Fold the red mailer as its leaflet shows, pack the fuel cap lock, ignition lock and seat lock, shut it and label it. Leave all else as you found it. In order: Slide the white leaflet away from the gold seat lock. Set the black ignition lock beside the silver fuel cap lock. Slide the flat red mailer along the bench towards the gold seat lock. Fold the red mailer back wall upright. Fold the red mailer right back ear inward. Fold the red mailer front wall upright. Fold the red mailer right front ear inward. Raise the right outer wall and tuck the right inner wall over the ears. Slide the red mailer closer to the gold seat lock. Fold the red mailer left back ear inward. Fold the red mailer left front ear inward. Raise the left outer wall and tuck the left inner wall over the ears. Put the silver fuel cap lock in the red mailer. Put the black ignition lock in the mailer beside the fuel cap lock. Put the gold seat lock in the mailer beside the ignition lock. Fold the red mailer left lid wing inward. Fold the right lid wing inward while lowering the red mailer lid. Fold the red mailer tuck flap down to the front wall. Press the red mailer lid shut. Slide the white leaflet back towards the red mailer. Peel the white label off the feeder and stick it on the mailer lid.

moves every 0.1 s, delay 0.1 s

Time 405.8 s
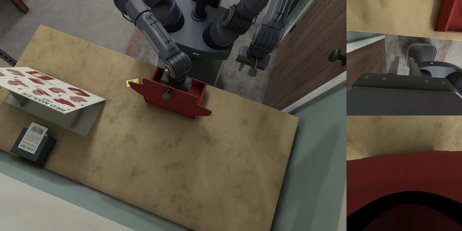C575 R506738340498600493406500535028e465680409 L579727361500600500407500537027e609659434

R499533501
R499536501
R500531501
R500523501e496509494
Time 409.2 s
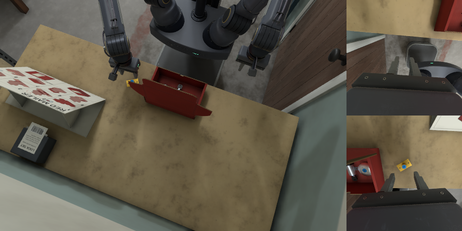C575 R456740363500600500404500527053e439673439 L578727361500600500407500537027e609659434

hold
hold
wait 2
R501499500
hold
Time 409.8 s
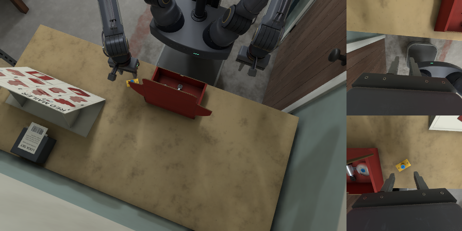C575 R456740362500600500404500527053e439673439 L578727361500600500407500537027e609659434

hold
hold
R501507501
R502517500
R501529500
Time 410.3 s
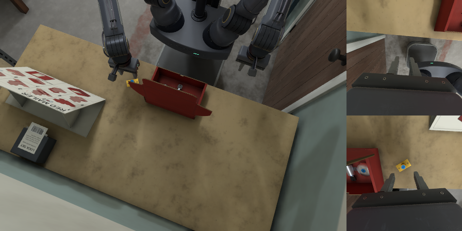C575 R456742362500600500404500527053e438674438 L579727361500600500407500537027e609659434

R501535500
R501535500
R501528501
R500519501
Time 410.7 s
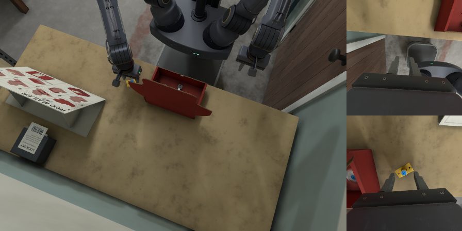C575 R457754362500600500404500527053e437676435 L578727361500600500407500537027e609659434

R500510501
hold
hold
R500499501500499500460
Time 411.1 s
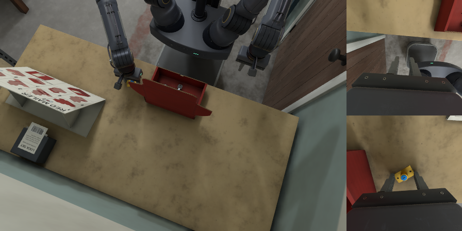C575 R457760362500600500404500527053e436678434 L578727361500600500407500537027e609659434

R500499501500499500460
R500499500499500500460
hold
R500500501500500500500
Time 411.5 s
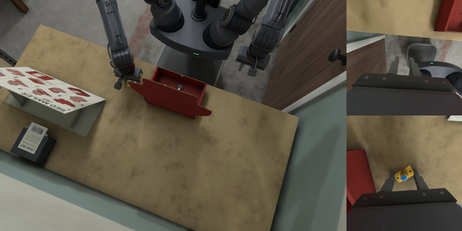C575 R456760362500600500403500526053e436678434 L579727361500600500407500537027e609659434

R500500501500500500460
R500499501500500500473
hold
hold
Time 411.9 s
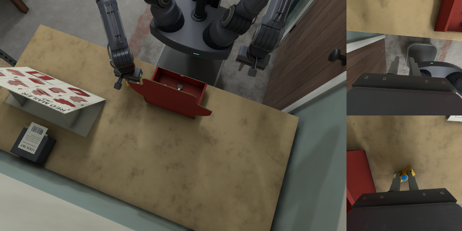C575 R456760362500600500404500526020e436678434 L578727361500600500407500537027e609659434

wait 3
R501490501
R501479501
R500464500e503494507
R501454500
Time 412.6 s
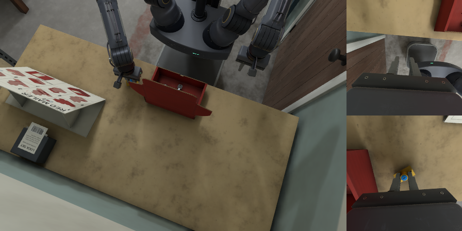C575 R457756362500600500403500526020e437676435 L578727361500600500407500537027e609659434

R508448499500499500500
R519451496500496500500
R536468490500493500500
R551485486500491500500
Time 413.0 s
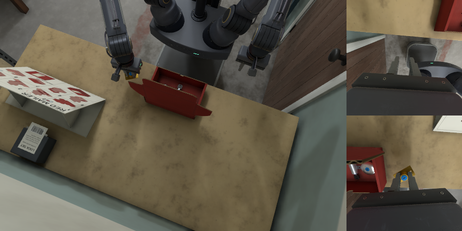C575 R460736361500600500403500524020e441673437 L579727362500600500407500537027e609659434

R560495484500489500500e519508466
R561498483500489500500e522510464
R562500483500489500500e527510464
R561500484500489500500e531510466
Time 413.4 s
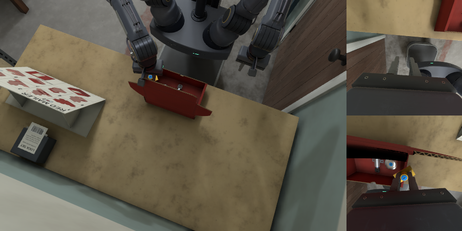C575 R484732354500600500400500509020e449675424 L579727361500600500407500537027e609659434

R560500484499488500500e535512467
R559501484499488500500
R556504483499490499500
R549509484500491499500
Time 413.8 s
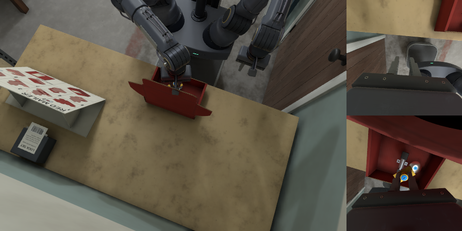C575 R513732346500600500401500490020e469682407 L579727361500600500407500537027e609659434

R528514488
R507515493499498500500
R498510497
hold
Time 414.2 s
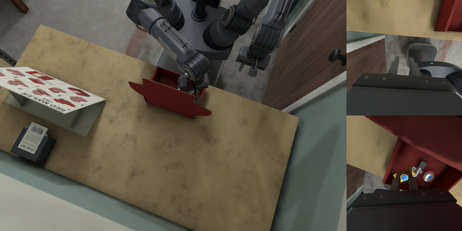C575 R523738341500600500401500483020e474685402 L579727361500600500407500537027e609659434

hold
hold
hold
R499499502
R498499502
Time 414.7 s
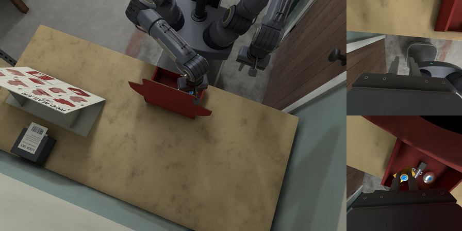C575 R523739341500600500401500483020e474685402 L579727361500600500407500537027e609659434

hold
hold
hold
R500510501
R500523502
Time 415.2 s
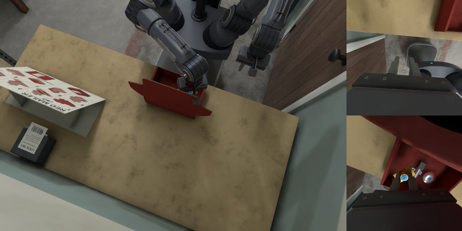C575 R523739341500600500401500483020e474686402 L579727361500600500407500537027e609659434

R499534502e491510493
R499535501
R499531501
R500523501
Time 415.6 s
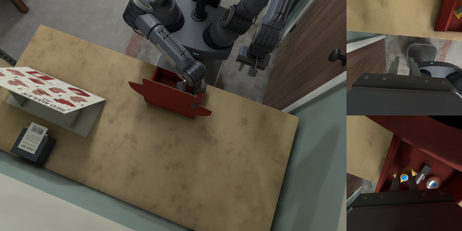C575 R522751341500600500401500483020e471689400 L579727361500600500407500537027e609659434

R500514501
R499507501
R499502501
hold
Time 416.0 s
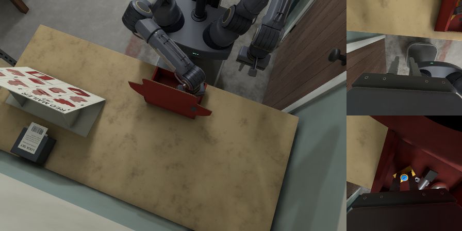C575 R522759341500600500401500483020e470691399 L579727361500600500407500537027e609659434

hold
hold
R500499501500500500511
hold
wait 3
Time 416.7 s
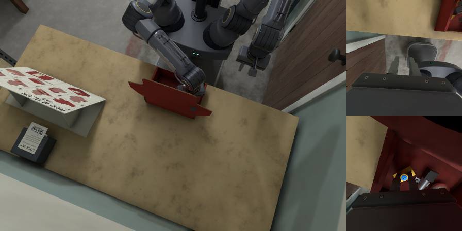C575 R523759341500600500401500483022e471691399 L579727361500600500407500537027e609659434

hold
R499496501
R499492501
R500481502
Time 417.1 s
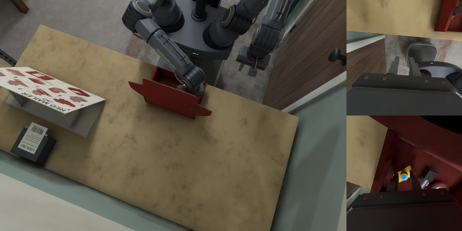C575 R522758341500600500401500483031e471690399 L579727361500600500407500537027e609659434

R501469503
R501457505
R500451507e505488509
R494452514500502500500e497485514
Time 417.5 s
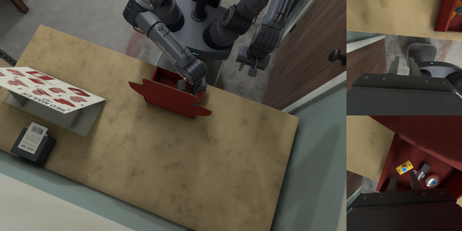C575 R523744342500600500401500483031e472687402 L579727361500600500407500537027e609659434

R482463526500506500500
R471475537500509500500
R464486542500511500500
R462492544500512500500
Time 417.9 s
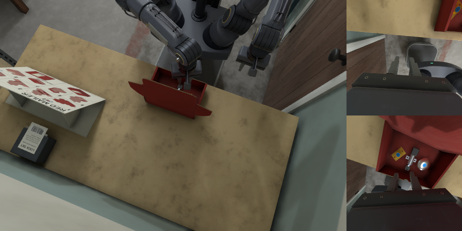C575 R514730353500600499400500493031e466678411 L579727361500600500407500537027e609659434

R461494545501512500500e468480547
R461494545501512500500e472482550
R461494544501512500500e480483555
R462494544500511500500e487484559
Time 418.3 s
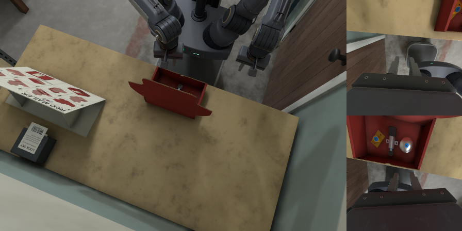C575 R496727374500600499401500513031e450667438 L579727361500600500407500537027e609659433

R461494545500511500500
R462494544501512500500
R462494545501512500500
R468494538501510500500
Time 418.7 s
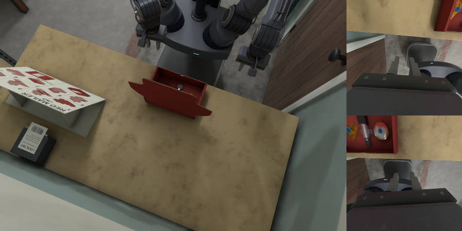C575 R482725391500600499404501528031e450662459 L579727361500600500407500537027e609659433

R477496528501507500500
R486497517501504500500
R494499507
hold
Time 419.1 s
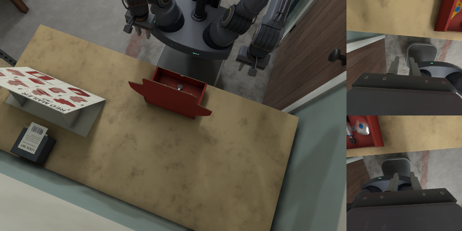C575 R473724401501600500407501536031e458659477 L579727362500600500407500537027e609659433

hold
R500499500
R500497500 L500497501
R500492501e500492500 L500492501e499492500
